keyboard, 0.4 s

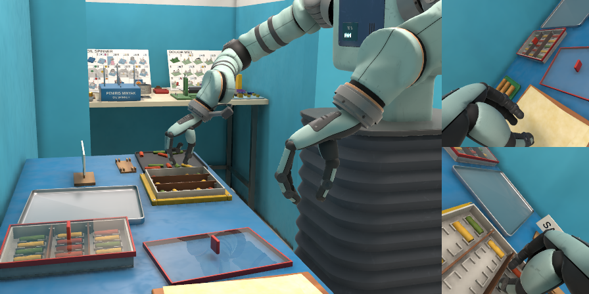R -94 302 1203, -1 100 0, -95 -1 -31, 8, tips 13 25 104, 13 54 106, 6 37 63. L 118 203 646, 0 100 0, 100 0 9, 22, tips 13 -22 105, 17 -56 106, 3 -57 105. Base. Camera 1166, 0 22 98, 100 -2 0

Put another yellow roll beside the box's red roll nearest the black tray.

R> d6 f3 w108 q18 x1 L> w1
